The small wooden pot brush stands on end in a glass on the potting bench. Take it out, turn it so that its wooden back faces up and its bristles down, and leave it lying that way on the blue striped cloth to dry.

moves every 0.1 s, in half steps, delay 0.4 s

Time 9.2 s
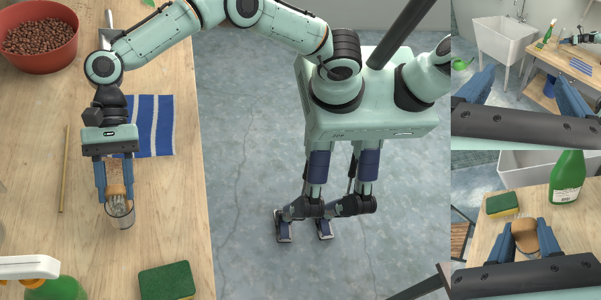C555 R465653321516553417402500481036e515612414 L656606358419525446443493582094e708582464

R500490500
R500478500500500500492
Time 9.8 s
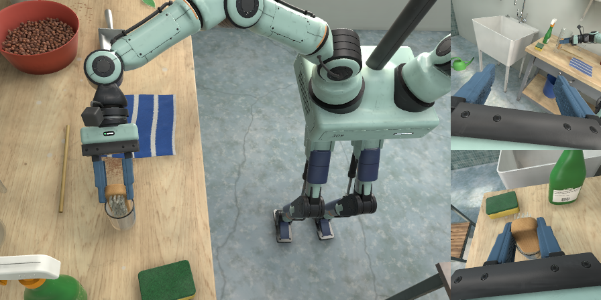C555 R465652321516553417402500481036e515611414 L656606358419525446443493582094e708582464

R508448585524478523500
R510472602536470534500
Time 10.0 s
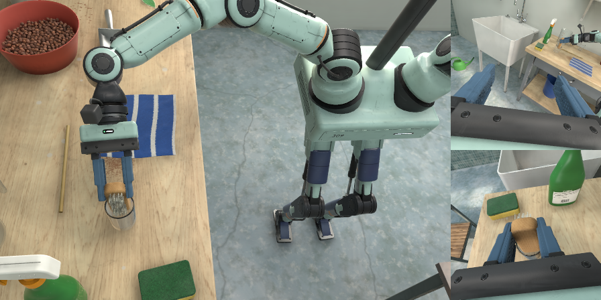C555 R465650321516553417402500481036e516611414 L656606358419525446443493582094e708582464

R508496608546462544500
R505512607552458550500
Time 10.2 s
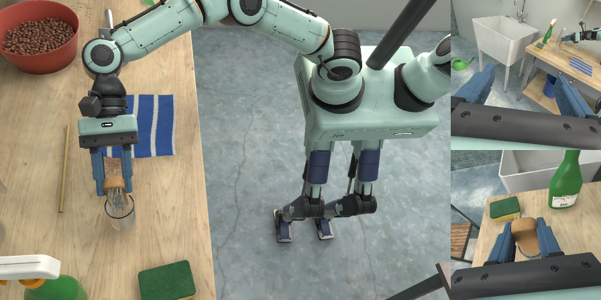C555 R465645322516554417402500481035e517609414 L656606358419525446443493582094e708582464

R505520603553456552500
R502524602554456553500e535458507
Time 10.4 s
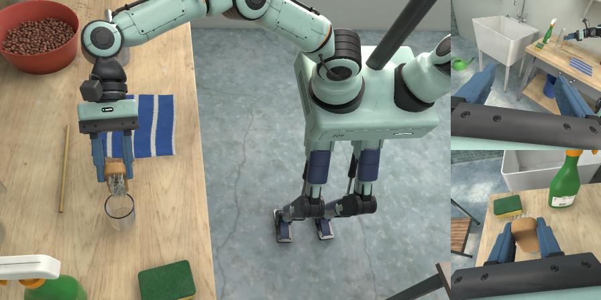C555 R466640327516558420403496478035e519605415 L656606358419525446443493582094e708582464

R501528600554456553500e541452510
R499530597554456553500
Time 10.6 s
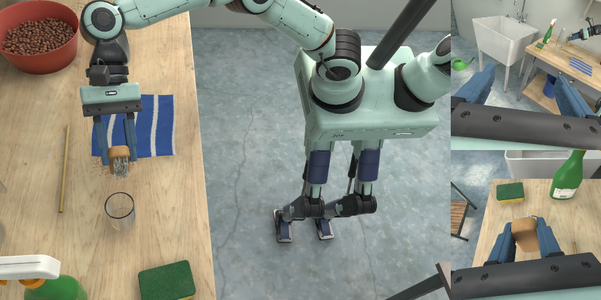C555 R466639335516567428406489469035e521602416 L656606358419525446443493582094e708582464

R498534595554456553500
R498536591554456553500
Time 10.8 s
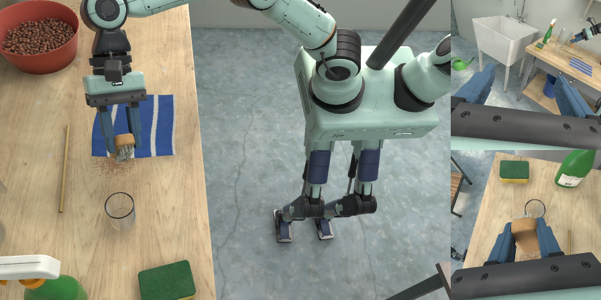C555 R467640342514578439412482457035e523599416 L656606358419525446443493582094e708582464

R497540589554456553500
R496542588554456553500
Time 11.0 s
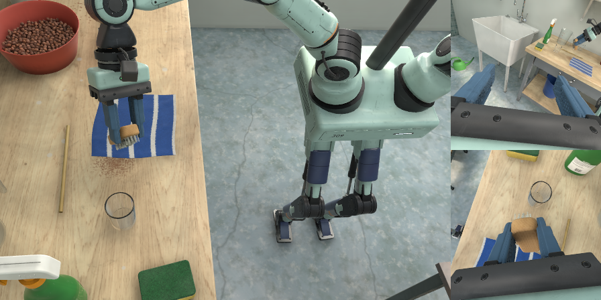C555 R467642350509587452420477444035e526596417 L656606358419525446443493582094e708582464

R495546586554456553500
R494552581553456552500
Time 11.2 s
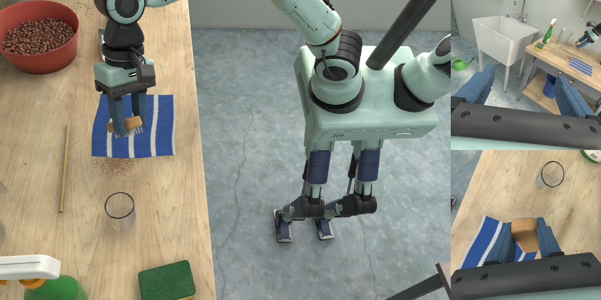C555 R467644355503592462428475436035e530592417 L656606358419525446443493582094e708582464

R495566579552458550500
R495578576547462546500
